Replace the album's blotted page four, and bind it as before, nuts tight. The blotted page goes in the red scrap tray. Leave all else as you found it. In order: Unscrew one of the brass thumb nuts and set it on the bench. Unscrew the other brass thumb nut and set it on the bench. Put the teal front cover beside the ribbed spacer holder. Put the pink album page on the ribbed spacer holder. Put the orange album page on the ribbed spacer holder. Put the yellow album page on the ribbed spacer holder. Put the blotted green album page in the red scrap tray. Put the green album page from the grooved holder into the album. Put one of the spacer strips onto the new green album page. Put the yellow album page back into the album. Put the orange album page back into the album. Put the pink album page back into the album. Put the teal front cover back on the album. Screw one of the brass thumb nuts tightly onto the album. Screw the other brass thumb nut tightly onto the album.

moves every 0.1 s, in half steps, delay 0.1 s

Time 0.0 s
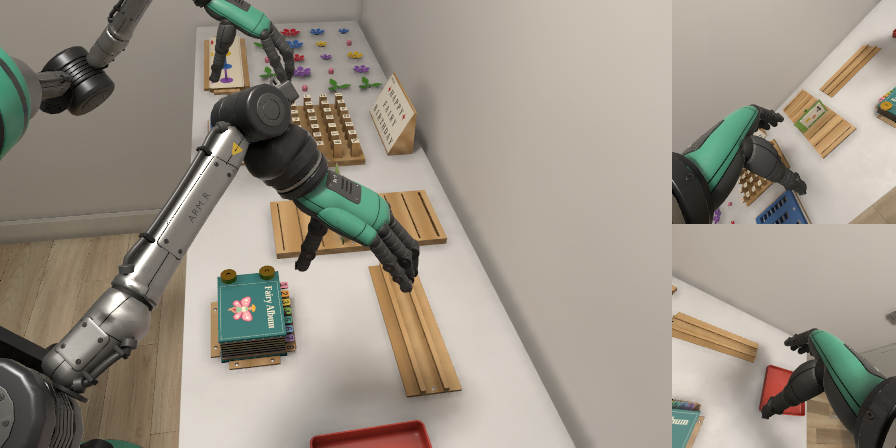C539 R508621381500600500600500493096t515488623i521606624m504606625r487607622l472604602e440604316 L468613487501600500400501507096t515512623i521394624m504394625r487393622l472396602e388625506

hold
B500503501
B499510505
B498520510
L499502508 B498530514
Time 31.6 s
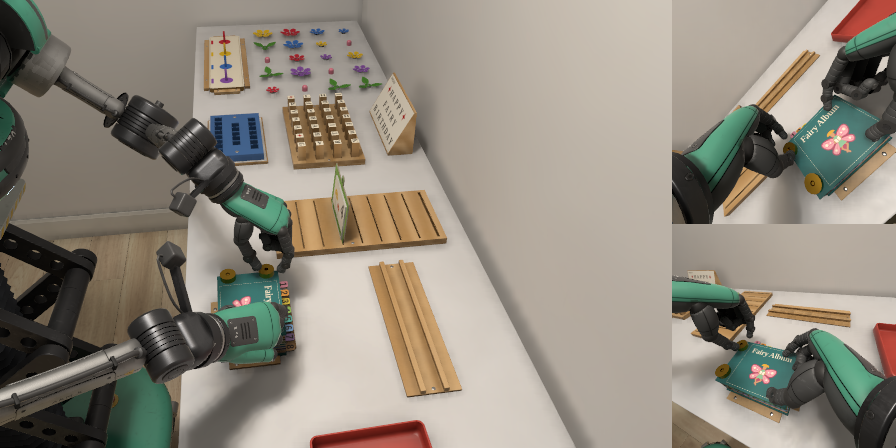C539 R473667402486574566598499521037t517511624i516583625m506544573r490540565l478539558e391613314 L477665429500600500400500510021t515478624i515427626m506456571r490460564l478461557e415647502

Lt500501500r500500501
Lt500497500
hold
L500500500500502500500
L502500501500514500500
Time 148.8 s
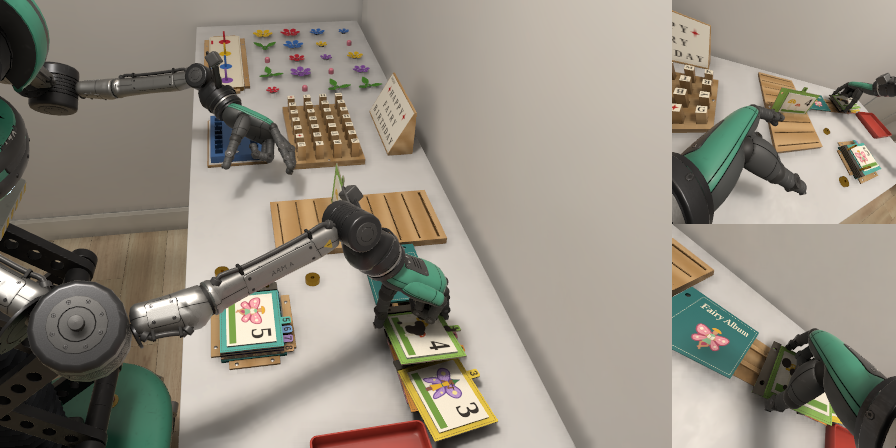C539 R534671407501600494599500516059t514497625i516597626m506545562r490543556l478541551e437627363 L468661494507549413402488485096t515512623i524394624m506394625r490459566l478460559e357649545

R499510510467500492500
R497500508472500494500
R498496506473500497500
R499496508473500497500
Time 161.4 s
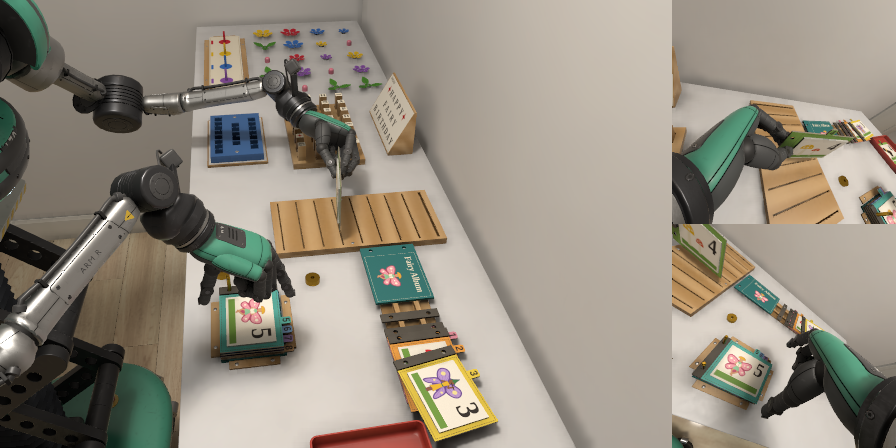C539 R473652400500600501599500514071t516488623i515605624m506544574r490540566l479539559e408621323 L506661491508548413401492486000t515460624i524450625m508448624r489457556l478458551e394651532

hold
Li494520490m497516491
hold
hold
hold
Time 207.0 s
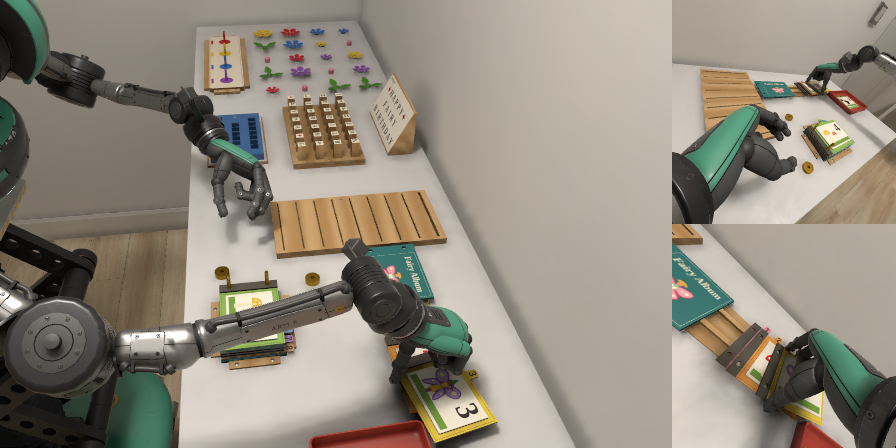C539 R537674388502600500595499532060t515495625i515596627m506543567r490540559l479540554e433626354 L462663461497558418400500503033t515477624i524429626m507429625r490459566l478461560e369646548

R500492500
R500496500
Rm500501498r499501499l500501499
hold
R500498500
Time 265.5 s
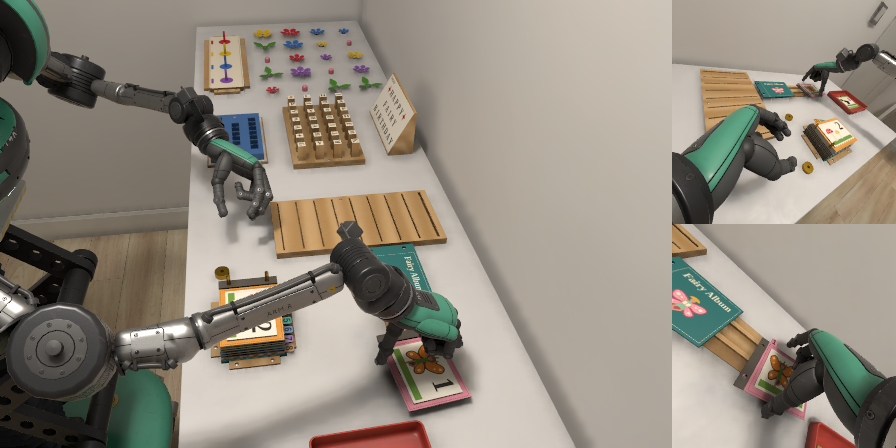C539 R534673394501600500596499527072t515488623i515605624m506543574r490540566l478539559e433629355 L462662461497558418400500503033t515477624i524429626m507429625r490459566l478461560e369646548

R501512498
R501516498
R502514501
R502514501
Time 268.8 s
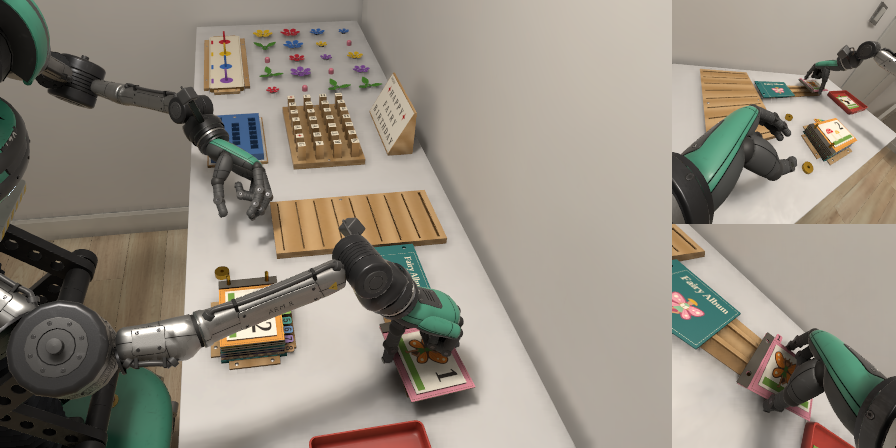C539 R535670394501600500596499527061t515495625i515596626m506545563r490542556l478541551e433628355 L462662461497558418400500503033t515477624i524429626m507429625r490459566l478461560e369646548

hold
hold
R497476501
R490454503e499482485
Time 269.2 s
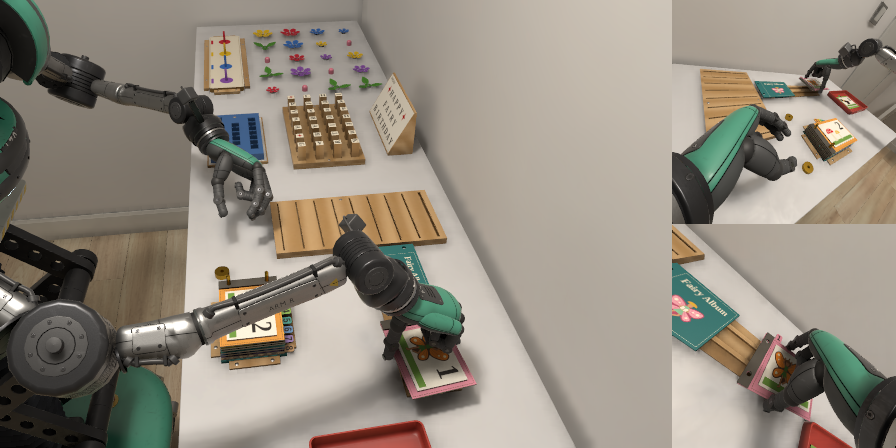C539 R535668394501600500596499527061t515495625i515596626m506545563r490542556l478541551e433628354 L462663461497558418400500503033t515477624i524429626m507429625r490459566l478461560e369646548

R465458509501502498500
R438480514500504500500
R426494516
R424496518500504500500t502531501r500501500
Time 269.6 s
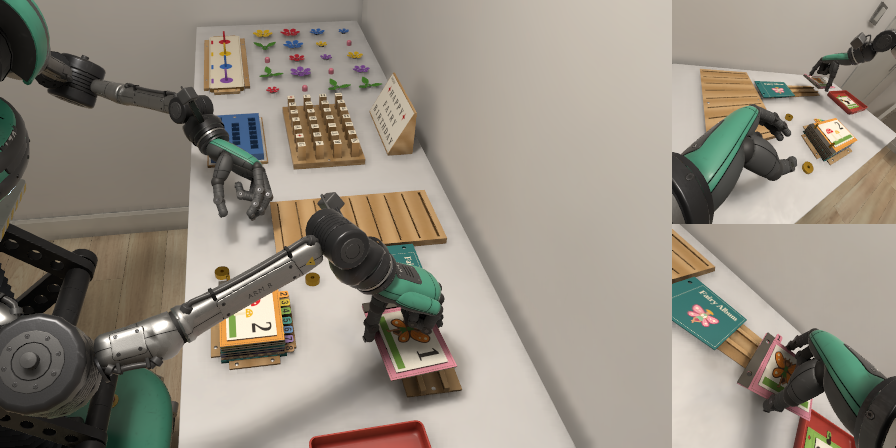C539 R524662396502600500597498525061t515495625i515596626m506545563r490542556l478541551e428628346 L462662461497558418400500503033t515477624i524429626m507429625r490459566l478461560e369646548

R423500519
R423500519499502502500
R421500519497504501500
R421500519
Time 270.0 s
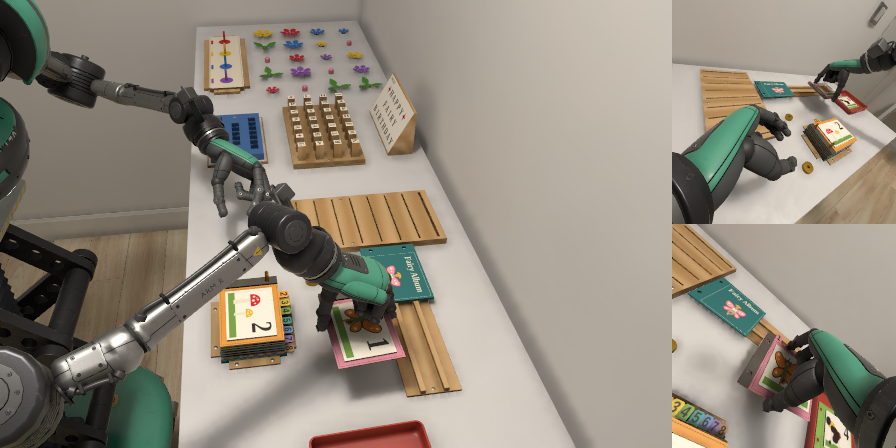C539 R507662400502600499597498522060t516495625i515596626m506545563r490543556l478541551e421630338 L462662461497558418400500503033t515477624i524429626m507429625r490459566l478461560e369646548

R423500519499504502500e472496471
R423500519
R423502519499504502500
R424504518
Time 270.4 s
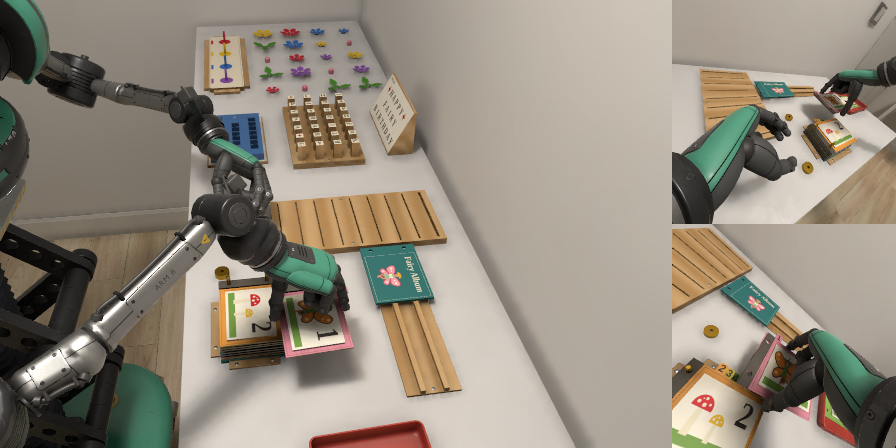C539 R491662404502600498598498519060t516495625i515596626m506545563r490543556l478541551e415630333 L462662461497558418400500503033t515477624i524429626m507429625r490459566l478461560e369646548

R428506517500502500500
R433506516500502500500
R440506515499504502500
R449504514
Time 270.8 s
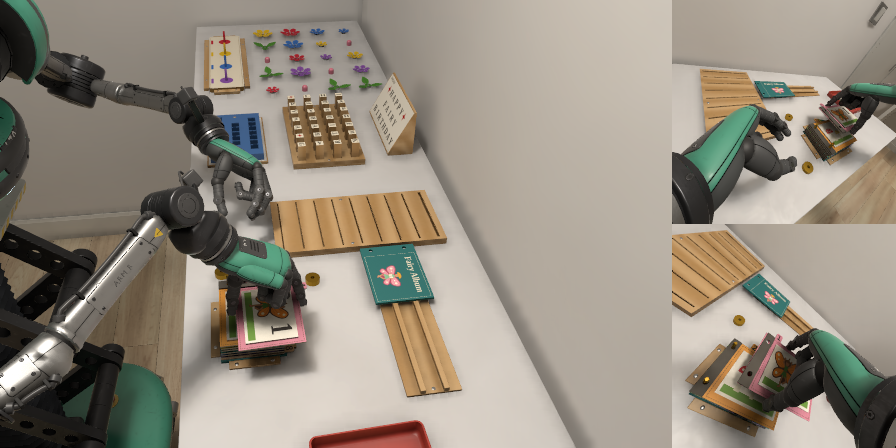C539 R477664407503600498598498518060t516495625i515596626m506545563r490543556l478541551e411630330 L462662461497558418400500503033t515477624i524429626m507429625r490459566l478461560e369646548

R469502508
hold
hold
R500500500
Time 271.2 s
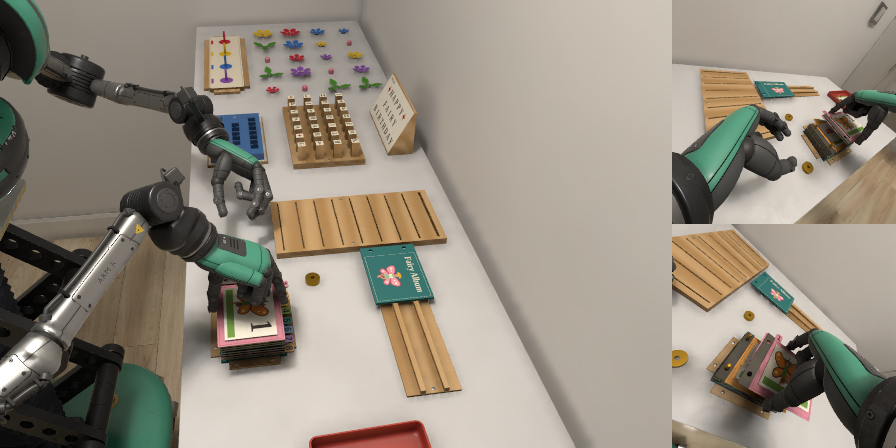C539 R472664409502600498599499517060t516495625i515596626m506545563r490543556l478541551e410631329 L462662461497558418400500503033t515477624i524429626m507429625r490459566l478461560e369646548

R499500502498500499500
R497502514
R496502528496498499500
R497502533496496499500
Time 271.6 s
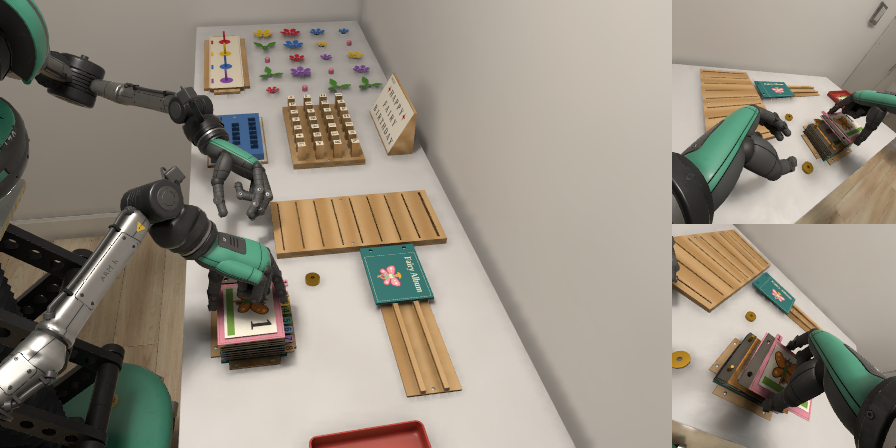C539 R471665412502600496598498517060t516495625i515596626m506545563r490543556l478541551e412633332 L462662461498558418400500503033t515477624i524429626m507429625r490459566l478461560e369646548

R498504529
R498508516499498497500
R499510504
hold
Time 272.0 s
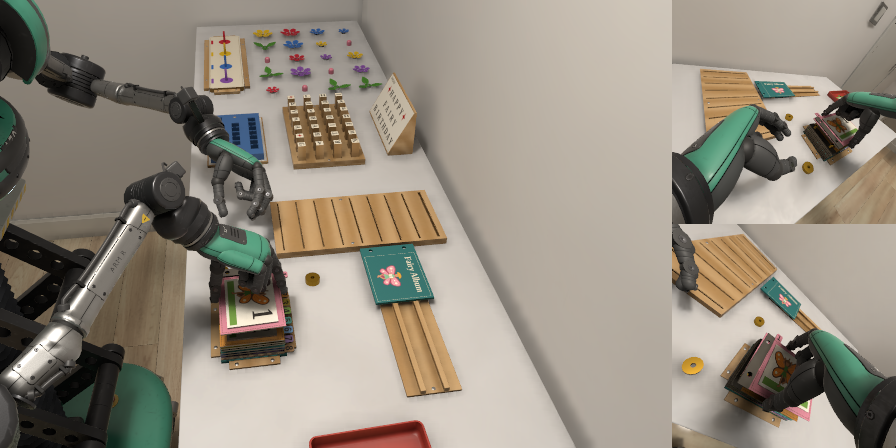C539 R471666415504600495598497519060t516495625i515596626m506545563r490543556l478541551e413635335 L462662461497558418400500503033t515477624i524429626m507429625r490459566l478461560e369646548

R500502500
Rt500531501
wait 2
R500498500500502500500
hold
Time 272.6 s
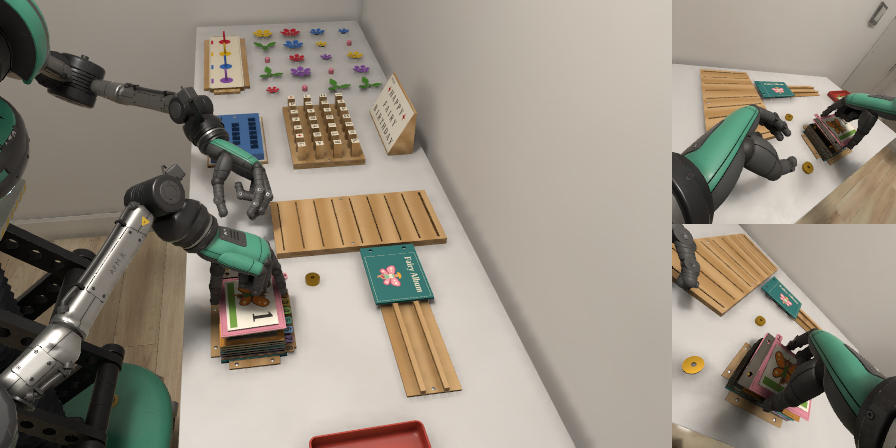C539 R471667416504600495598497519060t516495625i515596626m506545563r490543556l478541551e413635335 L462662461497558418400500503033t515477624i524429626m507429625r490459566l478461560e369646548

R498502499
R498504499
R500504500
R500504500
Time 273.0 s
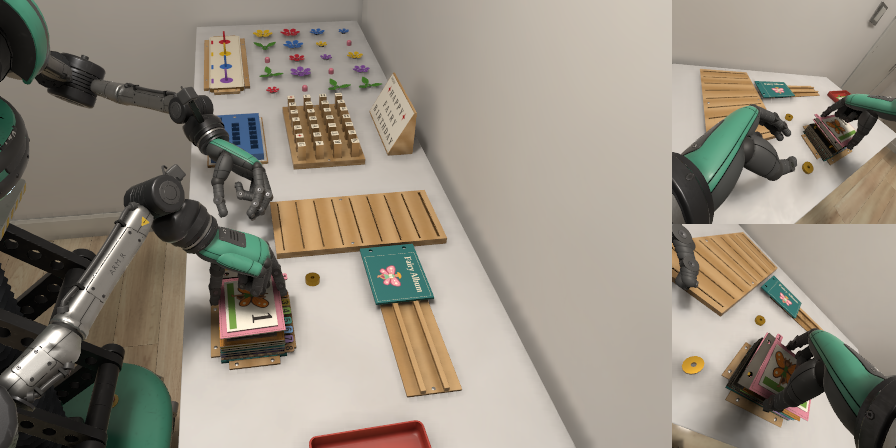C539 R471667415504600495598497518060t516495625i515596626m506545563r490543556l478541551e413635335 L462663461497558418400500503033t515477624i524429626m507429625r490459566l478461560e369646548

hold
hold
hold
hold
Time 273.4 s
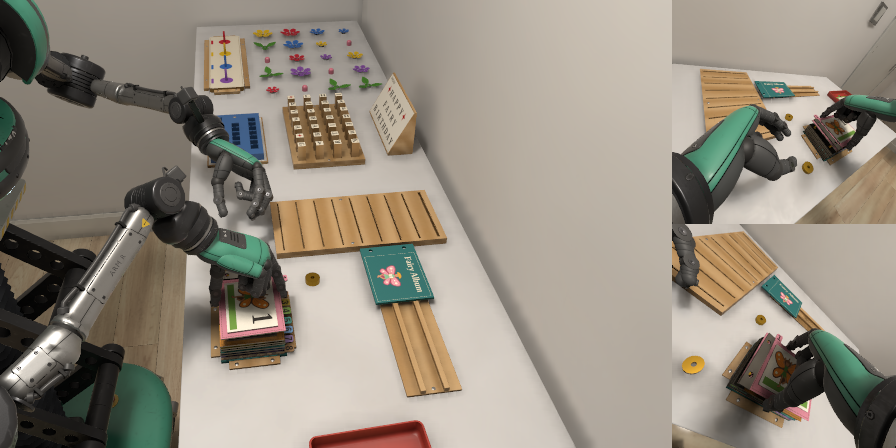C539 R471668416504600495598497518060t516495625i515596626m506545563r490543556l478541551e413636335 L462662461497558418400500503033t515477624i524429626m507429625r490459566l478461560e369646548

R500498500500502500500
hold
R502500501
R502502501
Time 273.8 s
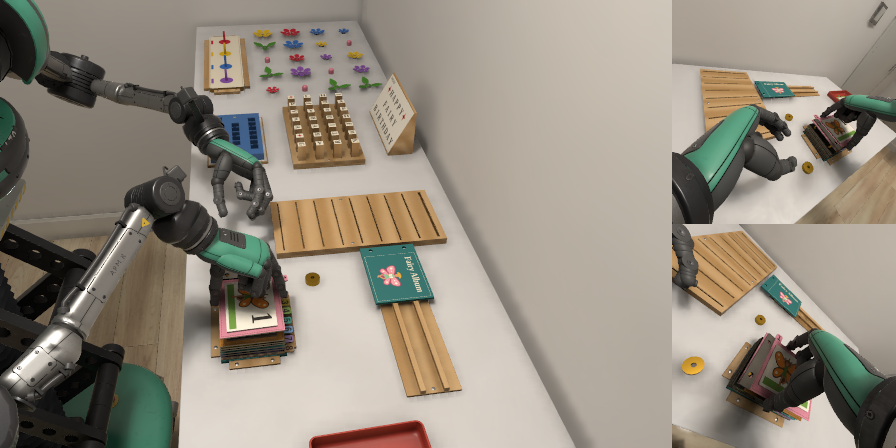C539 R471668416503600495598497517060t515495625i515596626m506545563r490543556l478541551e413636336 L462662461497558418400500503033t515477624i524429626m507429625r490459566l478461560e369646548

R500504500
hold
hold
hold
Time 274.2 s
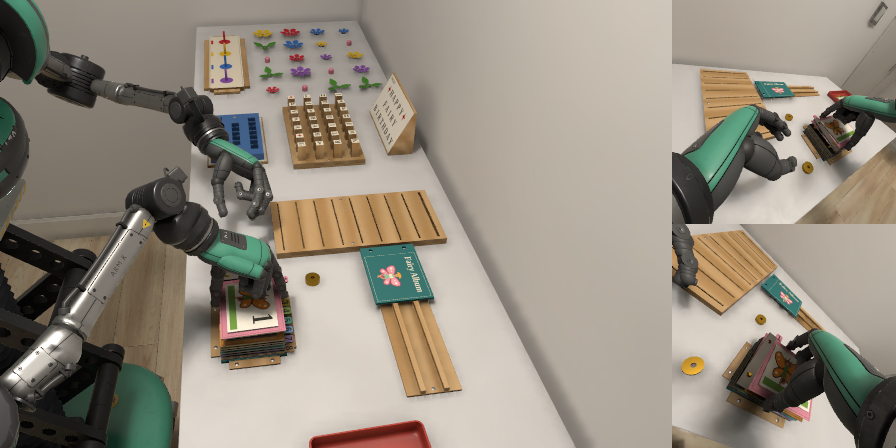C539 R471668416504600495598497517060t515495625i515596626m506545563r490543556l478541551e413636336 L462662461497558418400500503033t515477624i524429626m507429625r490459566l478461560e369646548

R498498499500502500500
R497498497500504500500
R497500497500504500500
R496500499500504500500
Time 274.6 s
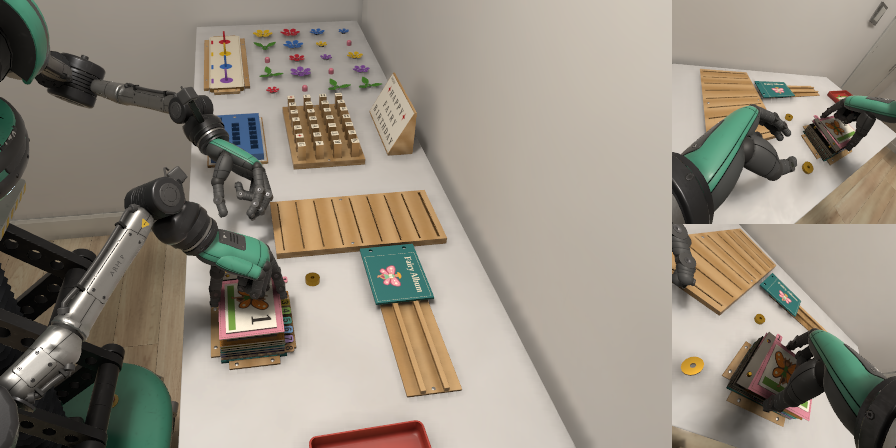C539 R471668415504600495599497515060t515495625i516597626m506545563r490543556l478541551e413636336 L462662461497558418400500503033t515477624i524429626m507429625r490459566l478461560e369646548

R498498499
R498494499
R501492498
R501494498
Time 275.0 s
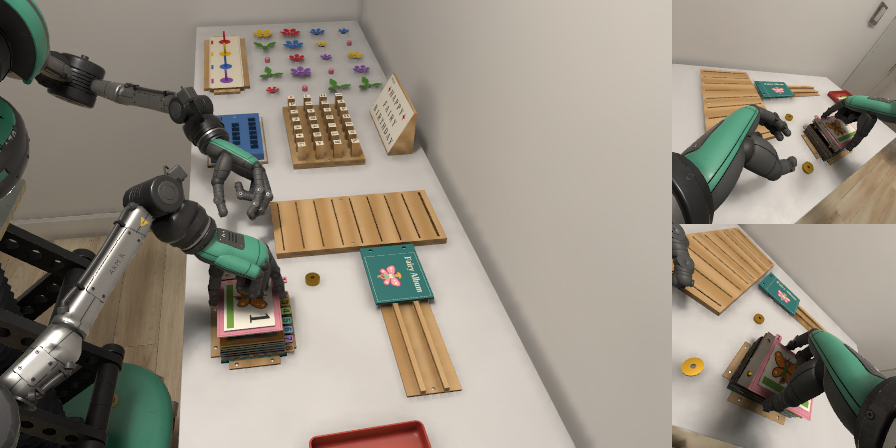C539 R471667415503600495599497514060t515495625i516597626m506545563r490543556l478541551e413636336 L462663461497558418400500503033t515477624i524429626m507429625r490459566l478461560e369646548

R502496501500498500500
R502498501500496500500
R502498501500496500500
hold
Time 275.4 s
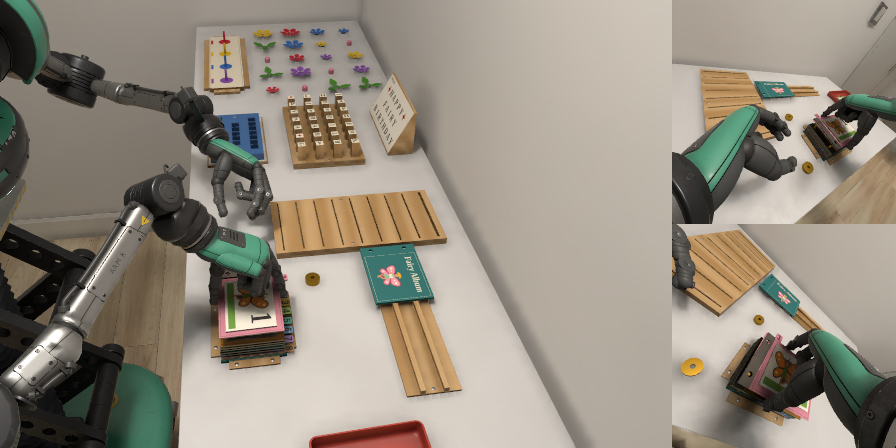C539 R471667415503600495599498516060t515495625i515597626m506545563r490543556l478541551e413636336 L462662461497558418400500503033t515477624i524429626m507429625r490459566l478461560e369646548

R500502500
R500504500e501494496
R500506500
R500504500
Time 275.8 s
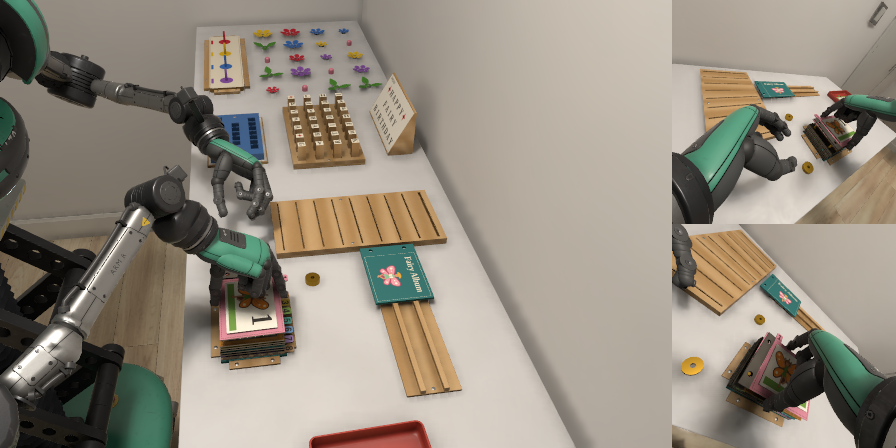C539 R471668415503600495599497517060t515495625i515597626m506545563r490543556l478541551e413635335 L462662461497558418400500503033t515477624i524429626m507429625r490459566l478461560e369646548

R498504499
hold
hold
hold
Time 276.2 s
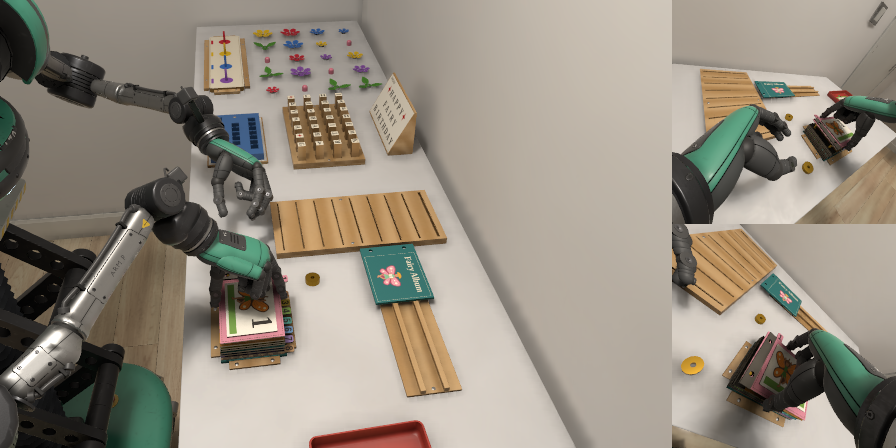C539 R471668415503600495599497517060t515495625i515597626m506545563r490543556l478541551e413635335 L462663461497558418400500503033t515477624i524429626m507429625r490459566l478461560e369646548

R500496500
R500492500
R500486500500498500500
R501484498
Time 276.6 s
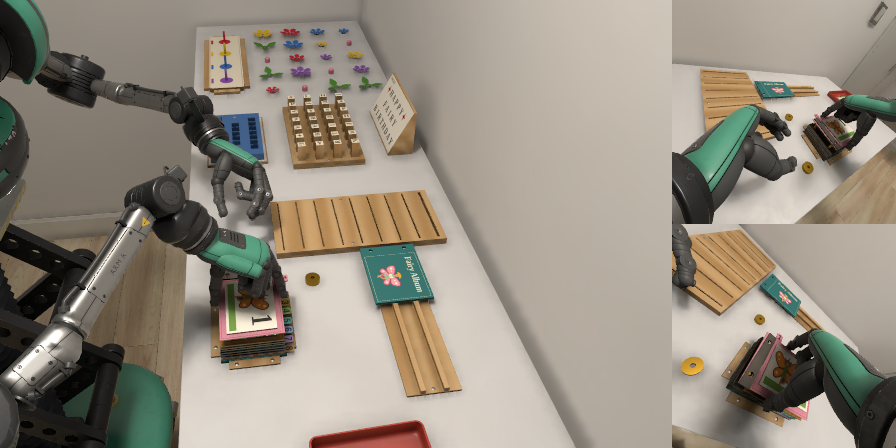C539 R471667415503600495599498517060t515495625i515597626m506545563r490543556l478541551e413635335 L462663461497558418400500503033t515477624i524429626m507429625r490459566l478461560e369646548

R501488490500498500500
R505496480
R504504476
R504510478
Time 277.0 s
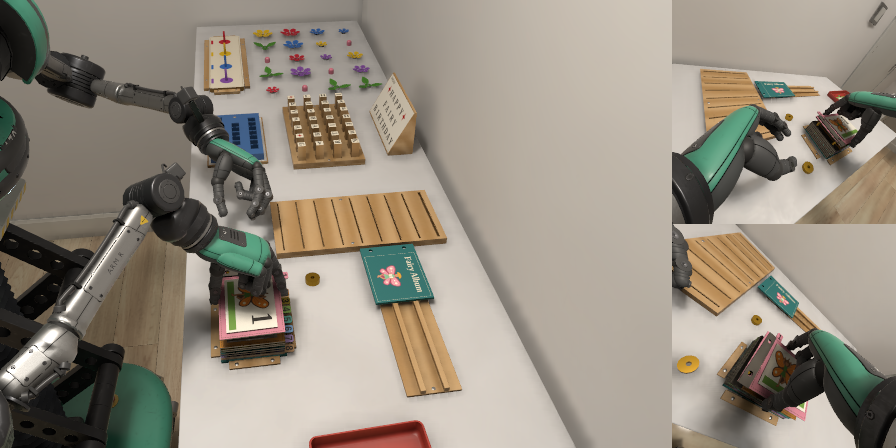C539 R472666413503600495598497518060t518495625i516596626m506545563r490543556l478541551e412633333 L462662461498558418400500503033t515477624i524429626m507429625r490459566l478461560e369646548

R503516486
R502522488t495531501i500472501
R503520491
Rt492530501i500473501
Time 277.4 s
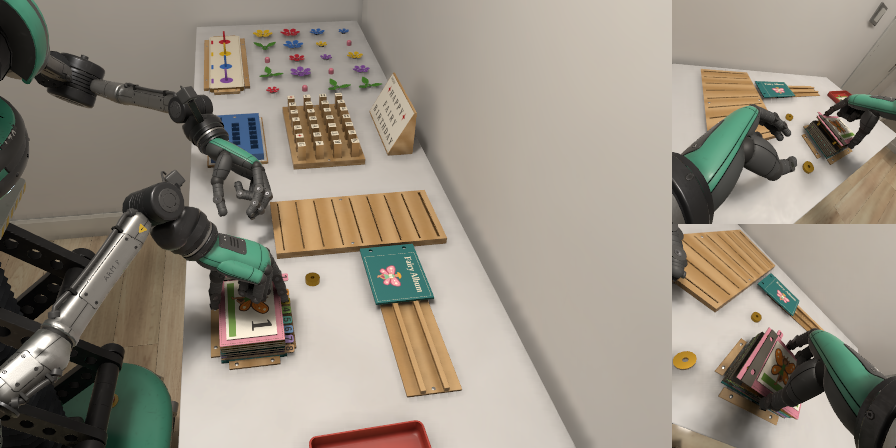C539 R472668413504600496598497519060t521495625i516597626m506545563r490543556l478541551e411633332 L462662462498558418400500503033t515477624i524429626m507429625r490459566l478461560e368646548

R502508488
hold
Rt491529502i500474502
hold
R503506492
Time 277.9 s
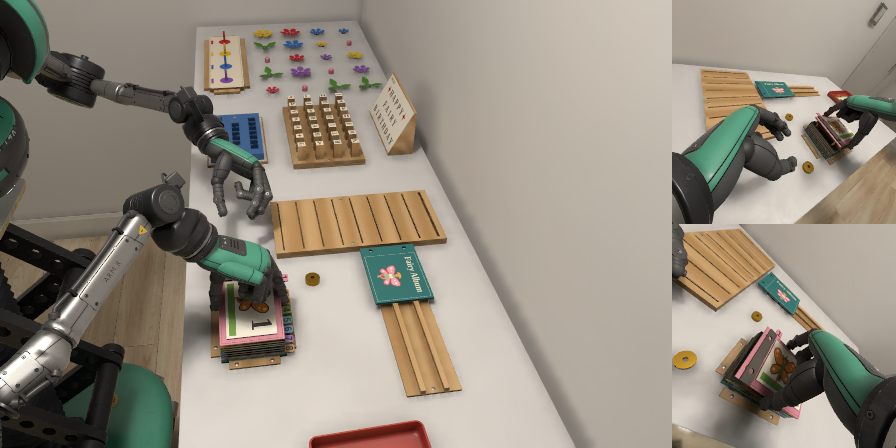C539 R472668412504600496598497518061t519495625i517597626m506545563r490543556l478541551e411633332 L462662462498558418400500503033t515477624i524429626m507429625r490459566l478461560e369646548

R501506496t493530501i499471501
R503506499
R503506499
R501504498t495532501
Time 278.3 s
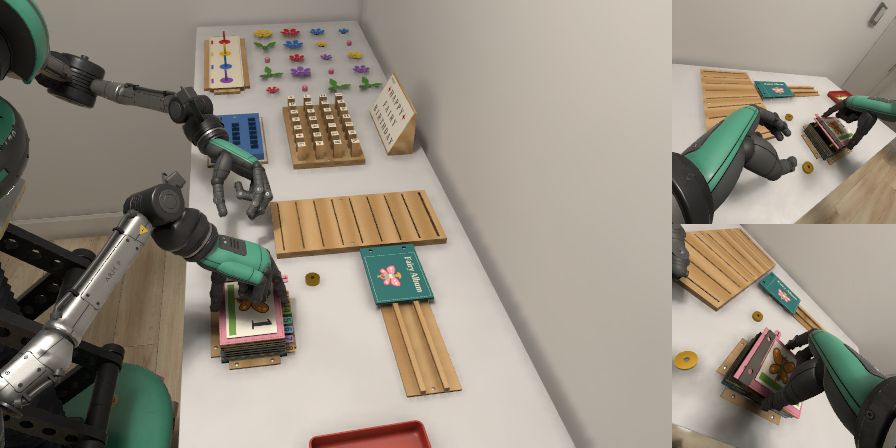C539 R472668413503600496598497518061t517495625i517597626m506545563r490543556l478541551e411634333 L462662461497558418400500503033t515477624i524429626m507429625r490459566l478461560e369646548

R500502500
R500502500
R500502500
R500502500
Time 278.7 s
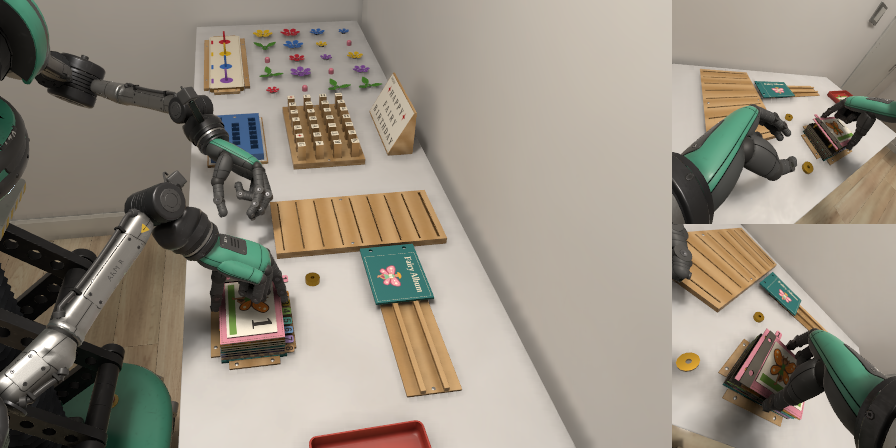C539 R472669414503600495598497518061t516495625i516597626m506545563r490543556l478541551e412635334 L462662461497558418400500503033t515477624i524429626m507429625r490459566l478461560e369646548

R499502502
hold
Rt500531501
R501500498
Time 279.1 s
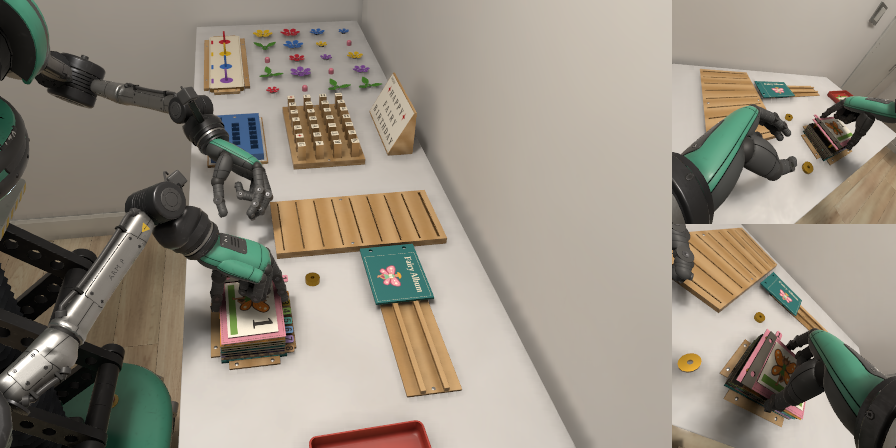C539 R472669414503600495598498518060t513495625i516597626m506545563r490543556l478541551e412635334 L462662461497558418400500503033t515477624i524429626m507429625r490459566l478461560e369646548

hold
hold
hold
R500498500t502531501
R498496499
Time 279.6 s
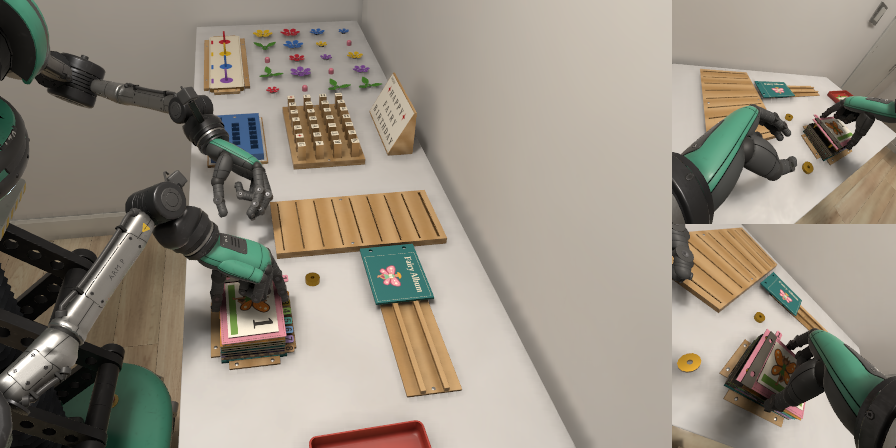C539 R472669414503600495598498518060t514496625i516597626m506545563r490543556l478541551e412635334 L462662461498558418400500503033t515477624i524429626m507429625r490459566l478461560e369646548

hold
R500496500
R500496500
R500496500
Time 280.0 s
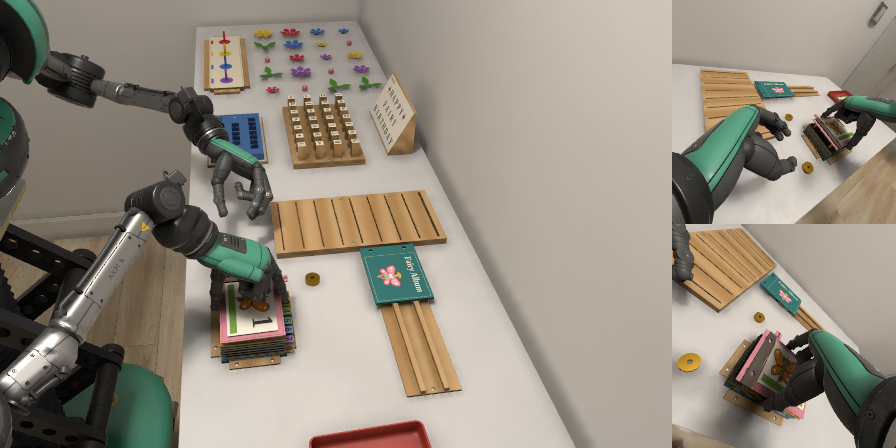C539 R472668414503600495598498518060t515496625i516597626m506545563r490543556l478541551e412635334 L462662461497558418400500503033t515477624i524429626m507429625r490459566l478461560e369646548

R500496500
R500492500
R500488500
R500486500
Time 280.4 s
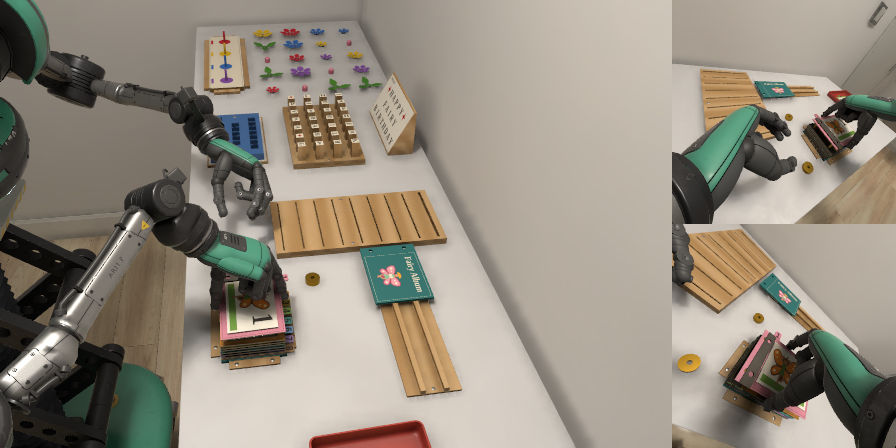C539 R472667414503600495598498518060t515496625i516597626m506545563r490543556l478541551e413634334 L462662461497558418400500503033t515477624i524429626m507429625r490459566l478461560e369646548

R500486500
hold
hold
hold
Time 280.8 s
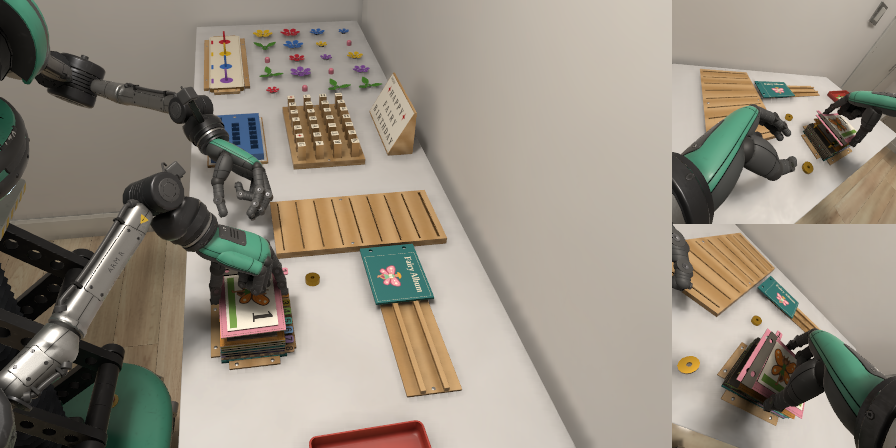C539 R472665414503600495598497518060t515496625i516597626m506545563r490543556l478541551e413634334 L462662461497558418400500503033t515477624i524429626m507429625r490459566l478461560e369646548

R500498494496500499500t502531502
R500496487492502497500
R501496485490502499500
R500498487488502498500
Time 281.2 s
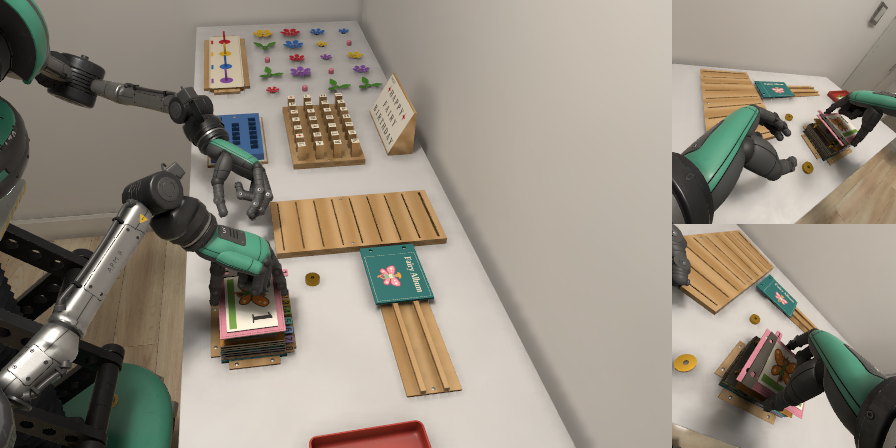C539 R472665413504600493598497518060t515496625i516597626m506545563r490543556l478541551e413634334 L462662461497558418400500503033t515477624i524429626m507429625r490459566l478461560e369646548

R501504492488500498500
R499508497490500499500
R500506500494500498500
hold
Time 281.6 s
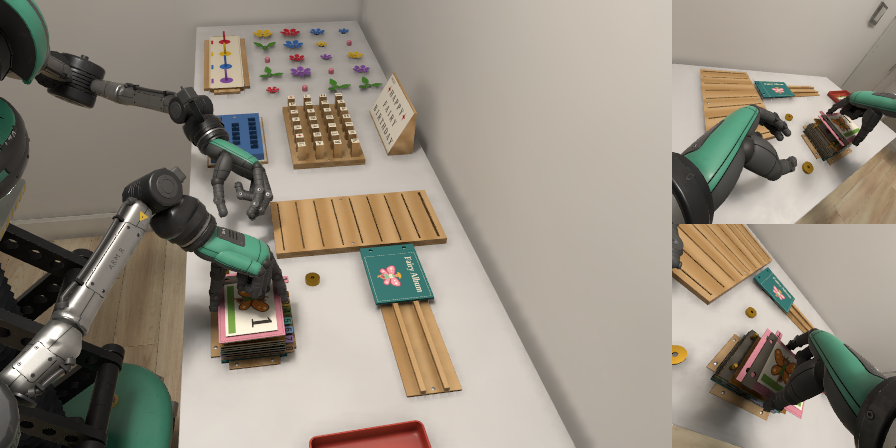C539 R472666411506599484598497517060t515496625i516597626m506545563r490543556l478541551e414634335 L462663461497558418400500503033t515477624i524429626m507429625r490459566l478461560e369646548

hold
hold
R500506500
R500512500497500501500
R500516500t503531501i500471501
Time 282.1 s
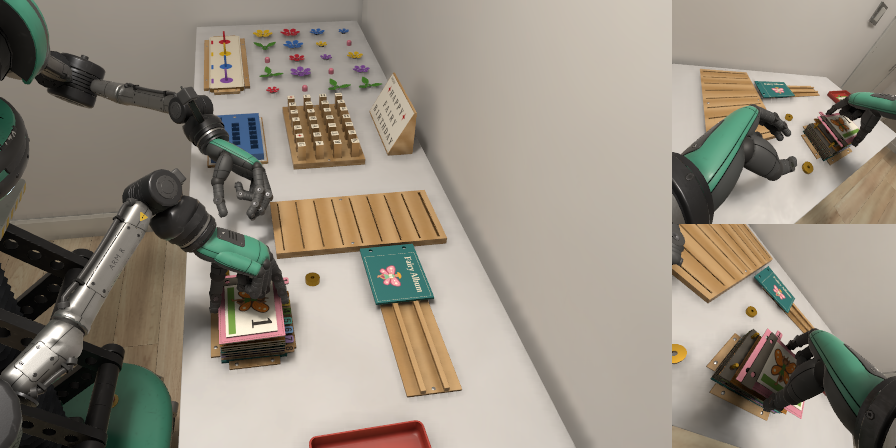C539 R472667411506598484598497517060t515496625i516597626m506545563r490543556l478541551e414635336 L462662461497558418400500503033t515477624i524429626m507429625r490459566l478461560e369646548

R500514500
R500516500497500501500
R500514500
R500508500498500499500t499531501
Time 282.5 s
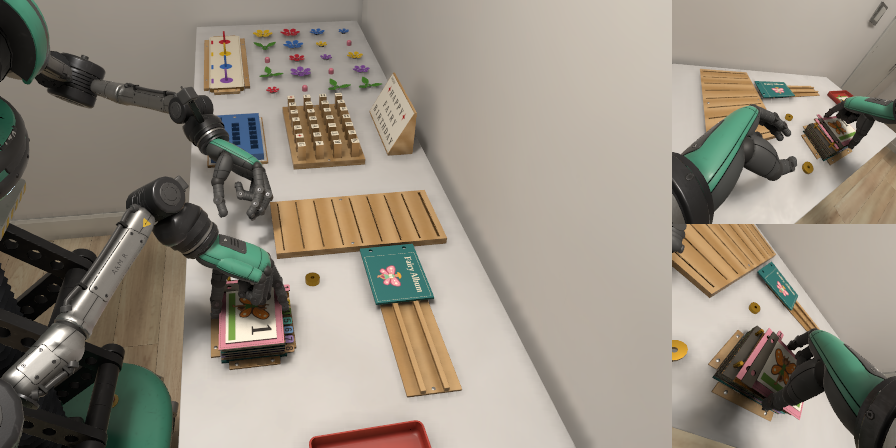C539 R472670410505598482598498517060t517496625i514597626m506545563r490543556l478541551e414635336 L462662461497558418400500503033t515477624i524429626m507429625r490459566l478461560e369646548

hold
hold
Rt499523502i501478502
Rt500508501i500493501
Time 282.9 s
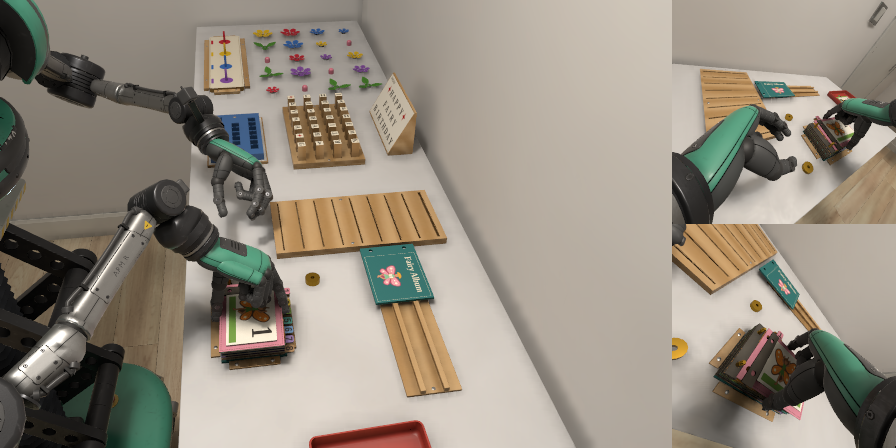C539 R472671410505598481598498517060t517496625i514597626m506545563r490543556l478541551e414636336 L462662461498558418400500503033t515477624i524429626m507429625r490459566l478461560e369646548

Rt501499500i500501500
Rt501499500i500501500
R500500500t500499500i500501500
hold
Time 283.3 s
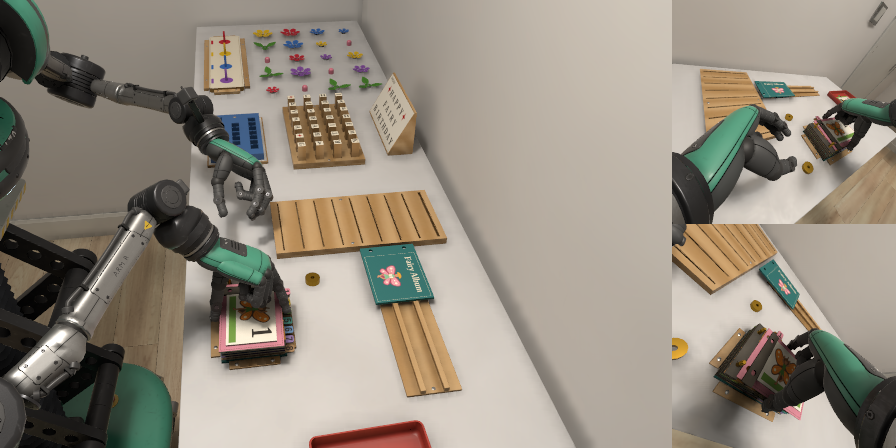C539 R472671410505598481598498517064t517493625i514600625m506545563r490543556l478541551e414636336 L462663461497558418400500503033t515477624i524429626m507429625r490459566l478461560e369646548

Rt500499500
Rt499496499i501504499m500499503r500499502l500499502
Rt498495498i501506498m500499507r500498504l501497503
Rm500499508r500498507l501498505
